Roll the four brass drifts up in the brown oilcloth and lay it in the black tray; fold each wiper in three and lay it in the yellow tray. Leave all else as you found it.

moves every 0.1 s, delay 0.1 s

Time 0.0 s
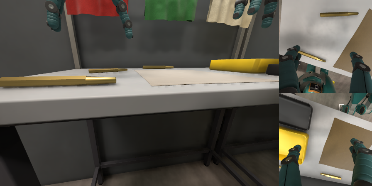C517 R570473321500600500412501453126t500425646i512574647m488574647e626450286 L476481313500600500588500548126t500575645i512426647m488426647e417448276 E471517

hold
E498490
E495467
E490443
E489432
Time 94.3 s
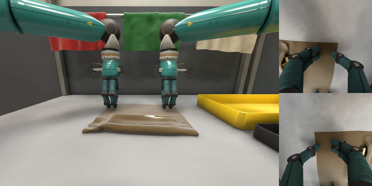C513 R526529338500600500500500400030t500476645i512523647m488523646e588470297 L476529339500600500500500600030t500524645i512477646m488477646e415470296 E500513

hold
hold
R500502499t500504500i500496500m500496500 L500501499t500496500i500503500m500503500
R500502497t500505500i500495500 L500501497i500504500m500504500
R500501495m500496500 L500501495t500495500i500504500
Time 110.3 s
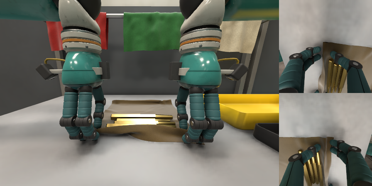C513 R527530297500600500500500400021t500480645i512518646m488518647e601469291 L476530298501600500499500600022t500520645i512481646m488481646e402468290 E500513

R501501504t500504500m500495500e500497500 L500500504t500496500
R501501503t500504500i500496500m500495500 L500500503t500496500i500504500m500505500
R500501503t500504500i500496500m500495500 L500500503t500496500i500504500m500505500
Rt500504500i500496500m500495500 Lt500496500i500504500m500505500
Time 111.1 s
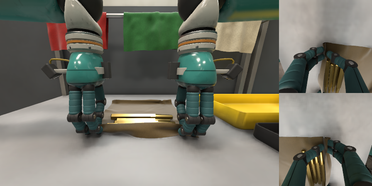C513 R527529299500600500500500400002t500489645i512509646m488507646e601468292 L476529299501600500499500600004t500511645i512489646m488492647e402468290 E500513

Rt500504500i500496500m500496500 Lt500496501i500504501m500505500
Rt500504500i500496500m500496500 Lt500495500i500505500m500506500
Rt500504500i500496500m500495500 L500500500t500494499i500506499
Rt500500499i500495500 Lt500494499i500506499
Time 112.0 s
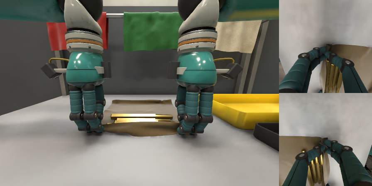C513 R527529299500600500500500400000t500492646i512504647m488504647e601468292 L476529299501600500499500600000t500506646i512495647m488496648e402468290 E500513

hold
R501500500t500515493i500490495m500489494 L500499500t500484492i500511495m500514493
R501498501t500521488i500484492m500483491 L500497500t500478488i500517492m500520490
R500495502t500522487i500483491 L500494501t500477486i500518491m500520489
R500493502m500482491 L500493502
R500492503t500522488 L500493503
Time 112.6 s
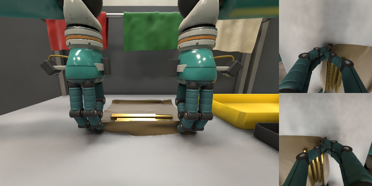C513 R527527299500600500500500400000t500493645i512503647m488503647e601467291 L476527300501600500499500600000t500505646i512496647m488497648e402467290 E500513

R500492503 L500493503t500477487
R500492504 L500493503
R500493504 L500493503
R500494505 L500493504
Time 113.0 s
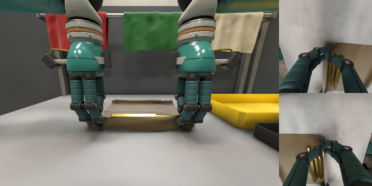C513 R527524300500600500500500400000t500493646i512503647m488503647e601465291 L476525301501600500499500600000t500505646i512496647m488497648e402465290 E500513

R500494505 L500494505
R500495506 L500495505
R500496505 L500496504
R500497504 L500497503
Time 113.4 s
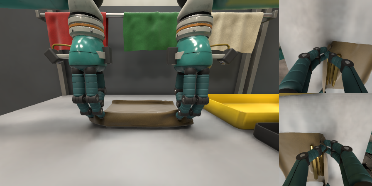C513 R527522303500600500500500400000t500493646i512503647m488503647e601464292 L476522303501600500499500600000t500505646i512496647m488497648e403464290 E500513

R500498503 L500498502
hold
hold
hold
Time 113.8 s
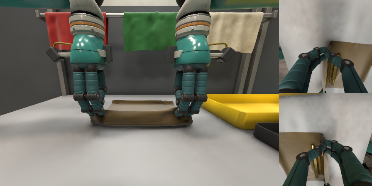C513 R527521304500600500500500400000t500493646i512503647m488503647e600464292 L476521303501600500499500600000t500505646i512496647m488497648e403464290 E500513

R500499502 L500499503
R500499505 L500499506
R500499507 L500499507
R501499507 L500499506
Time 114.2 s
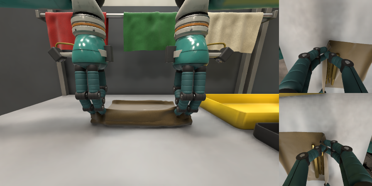C513 R527521305500600500500500400000t500493646i512503647m488503647e600464292 L476521305501600500499500600000t500505646i512496647m488497648e403464291 E500513

R501499506 L500498506
R500499505 L500498506
R500499503
R500499502
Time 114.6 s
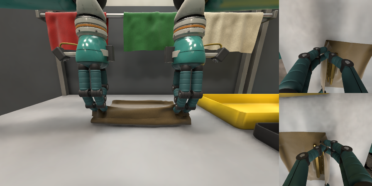C513 R527521307500600500500500400000t500493646i512503647m488503647e600464292 L476520307501600500499500600000t500505646i512496647m488497648e403464291 E500513

hold
hold
R500500499
R500501497 L499501497
R500502494 L499502494
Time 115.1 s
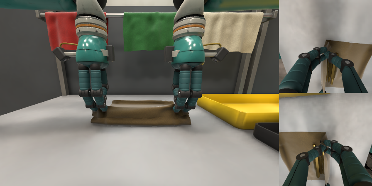C513 R527521307500600500500500400000t500493646i512503647m488503647e600464292 L476520307501600500499500600000t500505646i512496647m488497648e404464291 E500513

R500503491 L500503491
R500504488 L500503489
R500505488 L500505488
R500505488 L500506488
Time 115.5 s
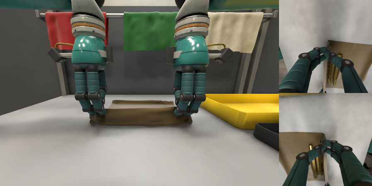C513 R527522303500600500500500400000t500493646i512503647m488503647e601465292 L476522303501600500499500600000t500505646i512496647m488497648e403464290 E500513

R500506490 L500506489
R500506491 L500506491
R500505493 L500505494
R500503496 L500503496
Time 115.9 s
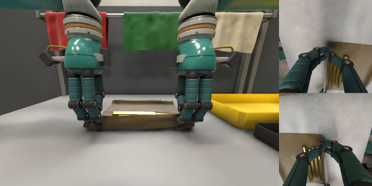C513 R527524299500600500500500400000t500493646i512503647m488503647e601466291 L476524299501600500499500600000t500505646i512496647m488497648e402466290 E500513

R500502498 L500502498
hold
hold
hold
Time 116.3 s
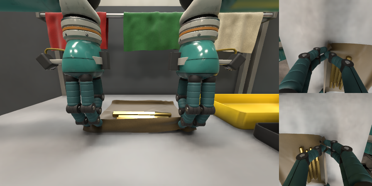C513 R527525298500600500500500400000t500493646i512503647m488503647e601466291 L476525298501600500499500600000t500505646i512496647m488497648e402466290 E500513

R500501501 L500501501
R500503501 L500503501
R500505502 L500504502
R500505504 L500505504
R500504505 L500505505
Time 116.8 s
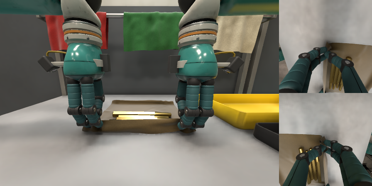C513 R527527299500600500500500400000t500493646i512503647m488503647e601467292 L476526299501600500499500600000t500505646i512496647m488497648e402467290 E500513

R500503506 L500504505
R500503506 L500502505
R500502505 L500502505
R500501504 L500501504
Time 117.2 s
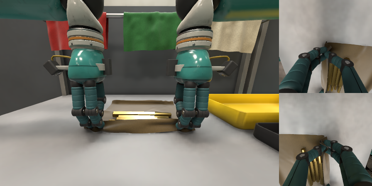C513 R527528301500600500500500400000t500493646i512503647m488503647e601468292 L476528301501600500499500600000t500505646i512496647m488497648e402468291 E500513

L500500503
R500500501
hold
hold
hold
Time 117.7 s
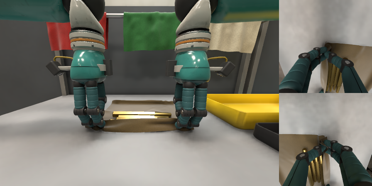C513 R527528302500600500500500400000t500493646i512503647m488503647e601468292 L476528302501600500499500600000t500505646i512496647m488497648e402468291 E500513

R500502500 L500503500
R500504500 L500504500
L500503500
hold
hold
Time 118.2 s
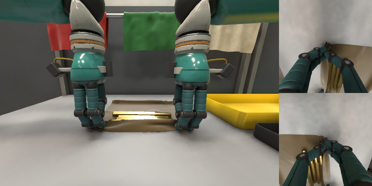C513 R527529302500600500500500400000t500493646i512503647m488503647e601469292 L476529302501600500499500600000t500505646i512496647m488497647e403468291 E500513

R500501500501500500500t500519490i500487493m500485492 L500502500501500500500t500481489i500514493m500516492
R500501499502500500500t500506495i500498497m500498496e502496499 L500501499502500500500t500494495i500502497m500503496
R501501497503500500500t500491499i500512499m500512499 L499501497503500501500t500510499i500489500m500488499
R500500496504500500500t500486500i500516500m500516500 L499501495504500501500t500515500i500484500m500483499
R500500495504500500500t500484501i500517501m500517501 L500500494504500500500t500517501i500483501m500482500
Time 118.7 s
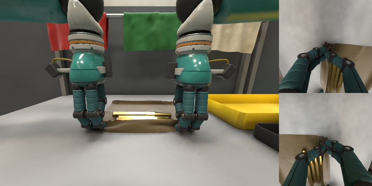C513 R527529302500600503500503400000t500492644i512506645m488506645e601468292 L476529302500600503499497600000t500507645i512494646m488495646e402468290 E500513

R500499494504500500500t500491501i500509501m500509501 L501499494504500499500t500510501i500490501m500490501
R500499491504500500500t500497501 L500499492504500500500t500503500i500496500m500497500e498495499
R500500489503500500500m500502500 L500499490503500500500
R500500490502500500500t500501500 L500499490503500500500i500501500m500501500
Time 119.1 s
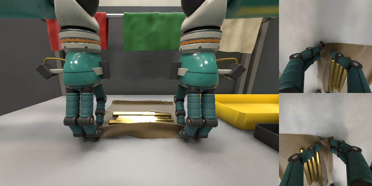C513 R527529298500600510500510400025t500478646i512520646m488520646e601467291 L476529298500600510500490600025t500522646i512479647m488479646e402467290 E500513

R500500491502500500500m500501500 L500500490
R500500493 L500500493501500500500
R500500495m500500501 L500500496
L500500498
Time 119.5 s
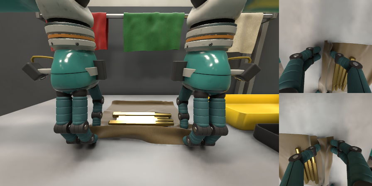C512 R521531295500599512500512401024t500479645i512520646m488521646e595469290 L471530295500599512500488599024t500522646i512480647m488480646e396468290 E500513

hold
hold
hold
R500496499498500500500 L500496499498500500500
R500492497496500500500 L500492497496500500500
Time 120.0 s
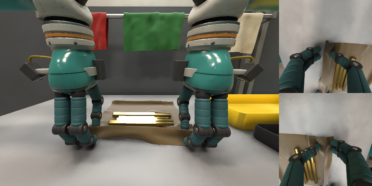C512 R521530294500599512500512401024t500479645i512520646m488520647e595468290 L470530294500599512500488599024t500522646i512480647m488480646e396468290 E500513

R500490497496500500500 L500490497496500500500
R500491497496500500500 L500491497496500500500
R500494499497500500500 L500494499497500500500
R500498500 L500498500
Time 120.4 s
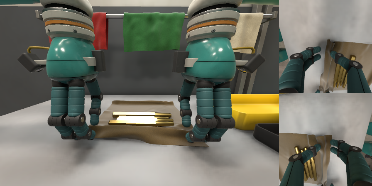C512 R521527293500600506500506400024t500479645i512520646m488520647e596467290 L471527293501600506500494600024t500521646i512480647m488480646e396467290 E500513

hold
hold
R500504500499500500500t500502500i500499500m500497499 L500504500499500500500t500498499i500502499m500501499
R499507500498500500500t500505498i500497499m500495498 L500507501498500500500t500494498i500505499m500504499
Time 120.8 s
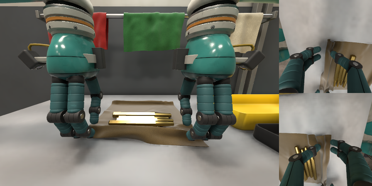C512 R521527293500600505500505400024t500479645i512520646m488520647e596467290 L471527293501600505500495600024t500521645i512481647m488480646e396467290 E500513

R499508499498500500500t500502499i500499500m500498499 L500508502498500500500t500498500i500502500m500501500
R499507499498500500500t500500501 L500507502498500500500t500495499i500504499m500503499
R499507499498500500500t500498501i500500501 L500507501498500500500t500502501i500498501m500499501
R500507500498500500500m500501501 L500507501498500500500
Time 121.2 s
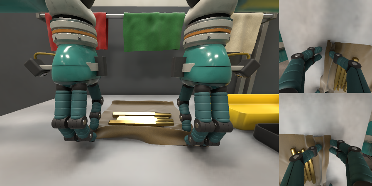C512 R520530292500600502500502400020t500481645i512519646m488517646e595469290 L471530293501600502500498600017t500517644i512484646m488483646e396468290 E500513

R500505500 L500505501
R500502500499500500500 L500502500499500500500i500499500
hold
hold
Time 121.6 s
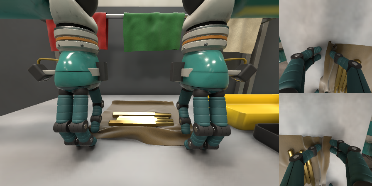C512 R520531292500600500500500400021t500480645i512519647m488518647e595470290 L470531293501600500500500600021t500519645i512482647m488481647e396470290 E500513

R500501501t500504500i500496500m500496500 L500500502t500496500i500505500m500504500
R500501503i500495500m500495500 L500500504m500505500
R500501504t500504500i500495500m500495500 L500500504t500496500i500505500m500505500
R500501504t500504500i500495500m500495500 L500500504t500496500i500505500m500505500
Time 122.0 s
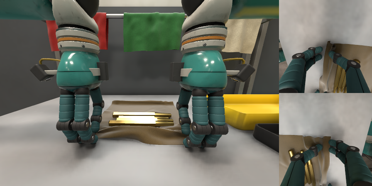C512 R520531293500600500500500400014t500484645i512515647m488515647e595470291 L470531294501600500500500600014t500516645i512485647m488485647e396470290 E500513

R500501504t500504500i500495500m500495500 L500500504t500496500i500505500m500505500
R500501504t500504500i500495500m500495500 L500500504t500496500i500505500m500505500
R500501503t500504500i500495500m500495500 Lt500496500i500506500m500505500
Rt500504501i500495500m500495500 Lt500496500i500506500m500506500
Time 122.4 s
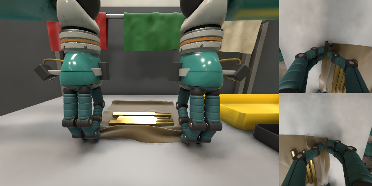C512 R520531294500600500500500400004t500488645i512510647m488510647e595470291 L470531296501600500500500600004t500512645i512491647m488490647e396470290 E500513

Rt500504501i500495500m500495500 Lt500496501i500506500m500506500
Rt500504500i500495500m500495500 Lt500496501i500506500m500506500
R500501500t500505500i500495500m500494500 Lt500495500m500506500
Rt500506500i500494500 Lt500494499i500504499
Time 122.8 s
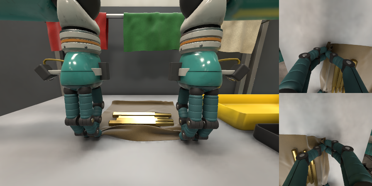C512 R520531295500600500500500400000t500492646i512505647m488505647e595470291 L470531296501600500500500600000t500508646i512496648m488496647e396470290 E500513

Rt500502499i500497499m500497499 Lt500496498i500504498m500503498
Rt500506497i500494497m500494497 Lt500492497i500508497m500506497
Rt500510495i500491496m500490496 Lt500491495i500509496m500507496
Rt500512495i500491496m500490496 Lt500491496
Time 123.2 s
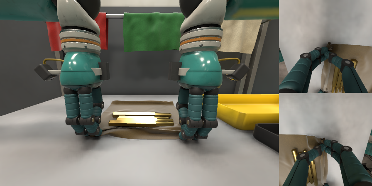C512 R520531295500600500500500400000t500492646i512504647m488504648e595470291 L470531296501600500500500600000t500505646i512499647m488499647e396470290 E500513

Li500506497
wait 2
R500501500t500517492i500487494m500486494 L500499500t500488494i500510495m500510495
R500499500t500524487i500481490m500481490 L500497501t500481489i500515492m500516492
R500496501m500480490 L500495501i500515491
R500493502 L500494502t500482489m500515492
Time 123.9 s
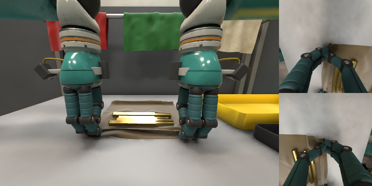C512 R520531295500600500500500400000t500493646i512504647m488503648e595470291 L470531296501600500500500600000t500502644i512501646m488500646e396470290 E500513

R500492503t500523487m500481490 L500493502
R500492504498500500500 L500492503499500500500
R500493505497500500500 L500492503497500500500
R500493505496500500500 L500493504496500500500
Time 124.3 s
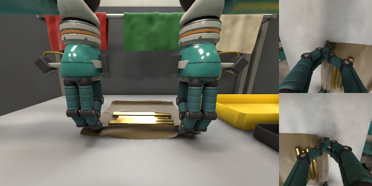C512 R520528296500600499500499400000t500494646i512504647m488502648e595468291 L471528297501600499500501600000t500501644i512502645m488501646e396468290 E500513

R500494505496500500500 L500494504495500500500
R500495505496500500500 L500495504496500500500
R500497504496500500500 L500497504496500500500
R500498503497500500500 L500498504497500501500t500504501i500494501m500495500
